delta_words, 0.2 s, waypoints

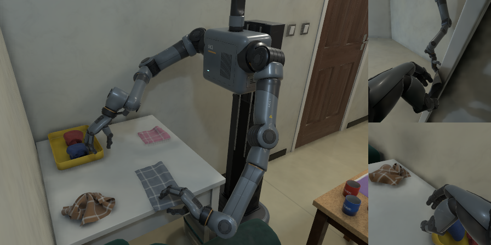R -341 596 933, 5 99 -9, -83 -1 -55, 42, tips 17 18 123, 26 76 125, 6 76 125, -15 76 121. L -55 694 723, -88 41 22, 28 84 -47, 43, tips 17 -17 123, 26 -76 125, 6 -77 125, -15 -77 121. Base. Camera 1477, 0 46 89, 100 0 0

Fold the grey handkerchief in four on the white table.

R up 1 open 1t500499500i500500500m500500500r500500500 L right 1 up 2 near 2 tipaway 0 close 7t500497500i500504500m500505500r500505500 B500500500
